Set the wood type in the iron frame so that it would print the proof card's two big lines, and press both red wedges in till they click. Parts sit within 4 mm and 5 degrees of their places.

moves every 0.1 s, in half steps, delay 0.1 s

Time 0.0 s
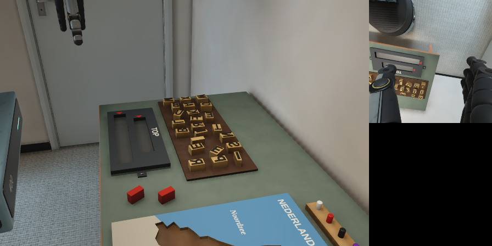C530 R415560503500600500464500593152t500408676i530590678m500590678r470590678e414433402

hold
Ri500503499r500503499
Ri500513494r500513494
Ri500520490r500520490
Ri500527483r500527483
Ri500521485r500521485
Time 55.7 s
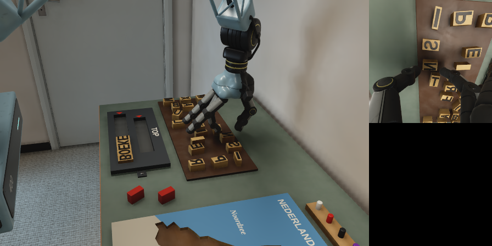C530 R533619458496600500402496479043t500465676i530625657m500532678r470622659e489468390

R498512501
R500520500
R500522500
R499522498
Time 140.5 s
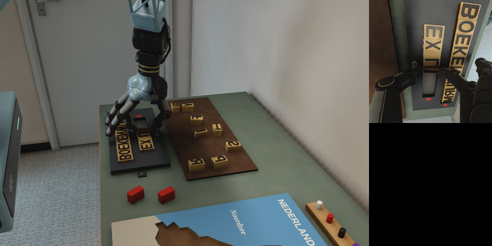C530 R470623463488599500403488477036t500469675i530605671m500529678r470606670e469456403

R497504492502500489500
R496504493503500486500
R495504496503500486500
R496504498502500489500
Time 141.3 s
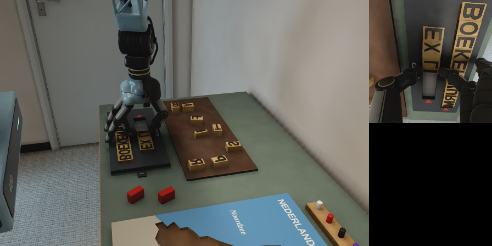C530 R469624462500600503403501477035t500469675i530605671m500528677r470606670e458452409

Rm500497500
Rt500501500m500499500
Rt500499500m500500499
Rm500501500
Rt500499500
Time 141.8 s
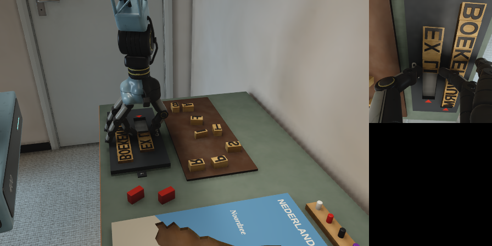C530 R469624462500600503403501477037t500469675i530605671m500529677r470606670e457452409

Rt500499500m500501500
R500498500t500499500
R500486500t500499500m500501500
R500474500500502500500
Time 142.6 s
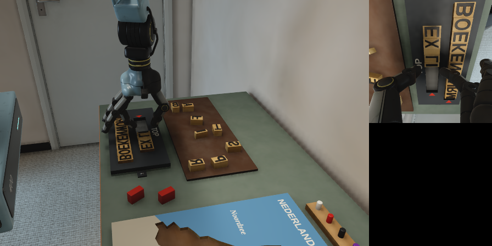C530 R470618463501600503401501487040t500467675i530615664m500531677r470617664e455449406

R514492529499576503500i500506495r500505495
R513496527501584502500i500503497r500508493e467502534
R514498524501588502500r500508493
R513498527500588500500r500505496
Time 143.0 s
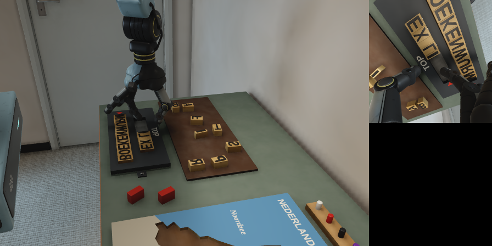C530 R473617469500600503409499542042t500466676i530623658m500532678r470621660e450449410

R515500526500588500500
R513500527500586500500
R512500526503586501500
R515500526503588501500
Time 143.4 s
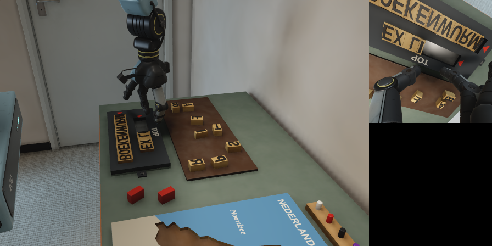C530 R475616475501600502451498587042t500466676i530624657m500532678r470624657e444450418

R514500524500588500500
R513500527500586500500e457514540
R513500527502586499500e457516540
R513498527502588499500e460516538
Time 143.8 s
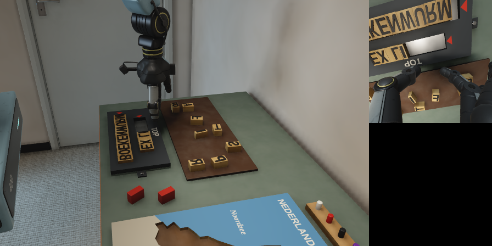C530 R478617480502600502513498599042t500466676i530624657m500532678r470624657e437453425

R512498526503588501500e462518537
R513500527503586501500
R514500524502586499500
R515500526502588499500
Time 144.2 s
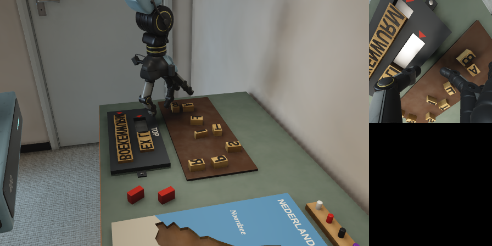C530 R481616486503600502569497573042t500466676i530624657m500532678r470624657e429456433

R513500527502588499500
R513500527502588499500
R513498527500586500500
R513500527500586500500
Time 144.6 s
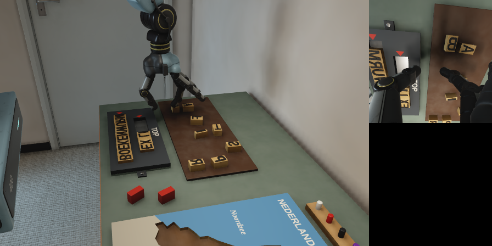C530 R484616492504600501598496517042t500466676i530624657m500532678r470624657e421462441

R516500528501588497500e457540543
R513500527501588497500e457542543
R513500527502588499500e462544540
R515500526502586499500
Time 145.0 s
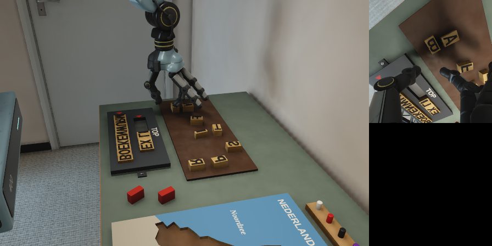C530 R486616497504600499590496456042t500466676i530624657m500532678r470624657e413470449

R517502525499586498500
R514500529499586498500
R515504531502578499500
R518504531502566499500
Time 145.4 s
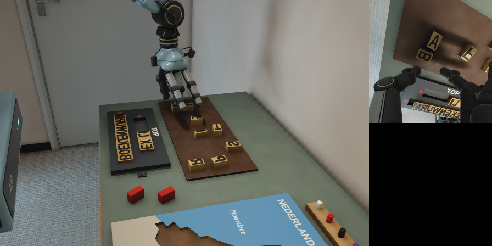C530 R489616503502600496547496412042t500466676i530624657m500532678r470624657e407479457

R518510527500544500500
R514514524500522500500
R507510514500508500500
R503502505
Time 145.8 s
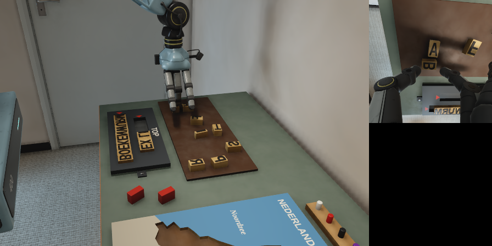C530 R492619509501600496521496402042t500466676i530624657m500532678r470624657e407487461

hold
R499500498502500499500
hold
hold
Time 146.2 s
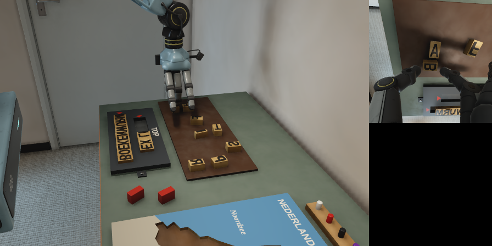C530 R492619509502600496521496402042t500466676i530624657m500532678r470624657e407488462

R500508500501498502500
R499518498
R499522498e503516508
R497522499
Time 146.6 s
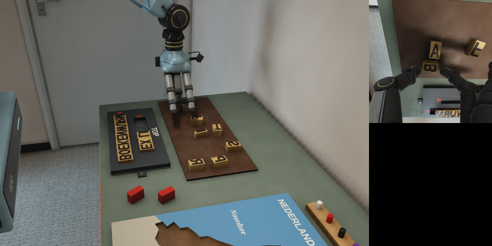C530 R492621509501600497522497402042t500466676i530624657m500532678r470624657e408488462

R498520501
R502516499
R502510499
hold
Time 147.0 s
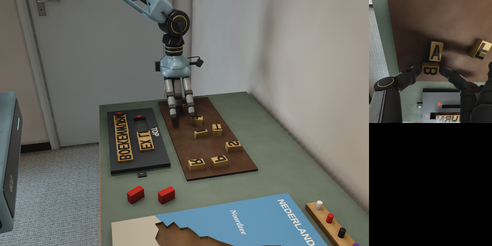C530 R492625509501600497522497402042t500466676i530624657m500532678r470624657e408491463

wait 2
Rt500504500m500496500
Rt500503499i500499501m500496499r500499501
Rt500505499i500496504m500493498r500496504
Rt500501500i500501500m500499500r500500499
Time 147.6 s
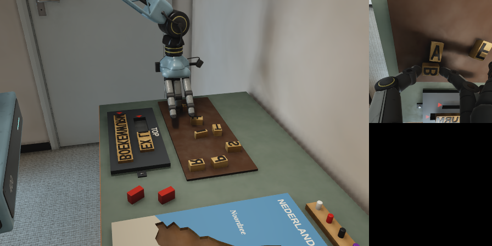C530 R492625509501600497522497402038t500468676i530624657m500530678r470624657e408491463

Rt500503499i500499501m500496499r500500499
Rt500504499i500494505m500494499r500496503
R499492498i500493506r500494505
R499476498i500492506r500494505
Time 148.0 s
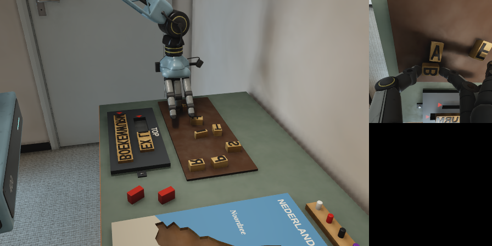C530 R492625509501600497522497402036t500469676i530622660m500529678r470622659e408491463

R498464497i500493505r500492506
R495462489500498500500i500494504r500492506
R491472482498488501500i500494504r500492505
R486482476498472501500i500494504r500493504
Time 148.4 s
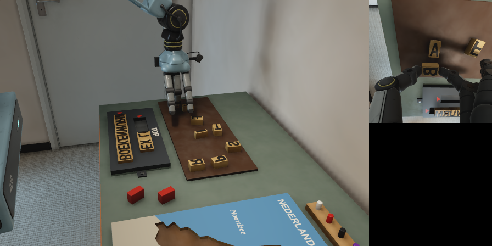C530 R491619508501600497522497403036t500469676i530612667m500528678r470613666e407487461

R484490472497450499500
R484494472499430498500e499460477
R485496474499416498500
R483500475499412498500
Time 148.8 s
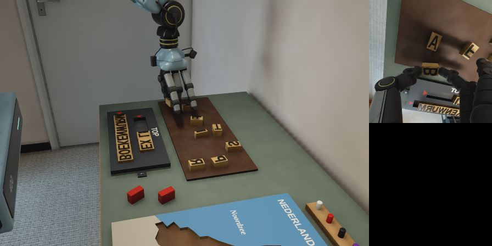C530 R489617503503600497552496415036t500469676i530607670m500528678r470606670e407480457

R485498477498410497500
R485498477498410497500
R486498476498410497500
R486500476499410498500e530460461
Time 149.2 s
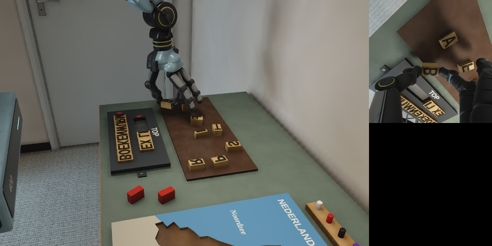C530 R486617498507600499593493463036t500469676i530607670m500528678r470606670e410470450

R486498476499408498500
R486498476499408498500
R487498477499410498500
R486500476499410498500
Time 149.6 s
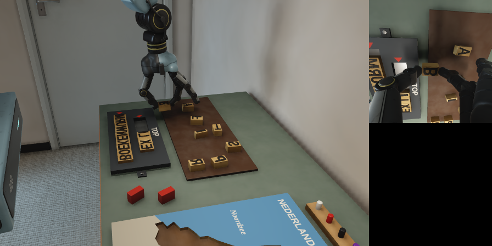C530 R483617493508600503596491528036t500469676i530607670m500528678r470606670e418462441

R485500477500410500500
R486498476500408500500
R488498474502408499500
R486500476503410501500
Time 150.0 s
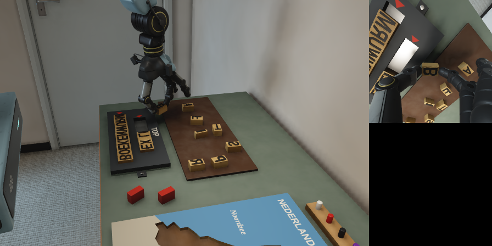C530 R480616488507599508559490580036t500469676i530607670m500528678r470606670e429455431

R489500476501410502500e563486451
R489500476501410502500
R487500477501408502500
R487500477501410502500
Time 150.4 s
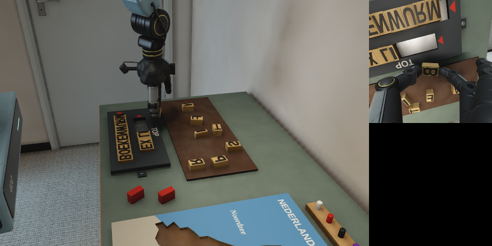C530 R477617484501599511497489599036t500469676i530607670m500528678r470606670e442452421

R489500476501410502500
R487500477501410502500
R487500477501408502500
R487500477501408502500e547508469
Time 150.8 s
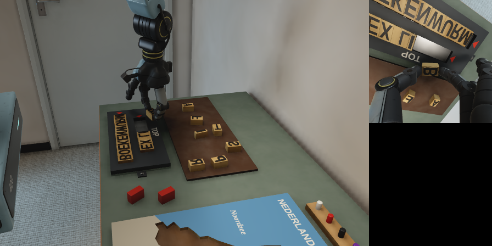C530 R475617479494599510437488577036t500469676i530607670m500528678r470606670e454452412

R487502477499410503500
R486502478499410503500
R486502478499414503500
R485502477499424503500
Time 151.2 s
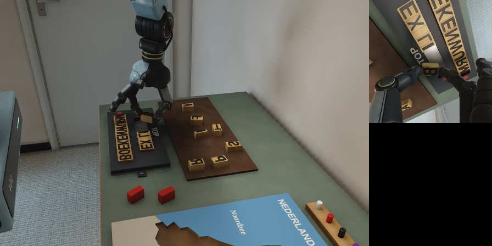C530 R472617474488599504403488523036t500469676i530607670m500528678r470606670e463454406

R483506475499442503500
R485512477498464501500
R488510482500482500500
R492504491
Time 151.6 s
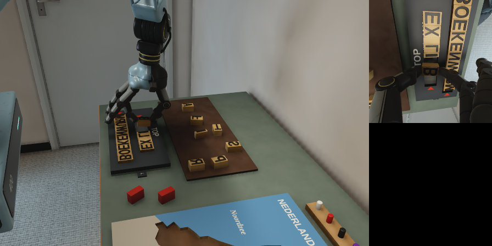C530 R469618469487599498403487480036t500469676i530607670m500528678r470606670e468456403

hold
R502500499
hold
R500506500
